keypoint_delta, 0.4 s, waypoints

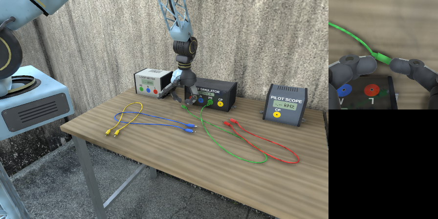R 72 450 932, -4 100 3, -85 -5 52, 18, tips 0 -22 158, 30 125 157, 0 19 160, -30 125 157. Camera 489, -2 46 89, 100 5 0

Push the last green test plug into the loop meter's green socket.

R503501497496500505500501494t500501500i500500500m500499499r500499501
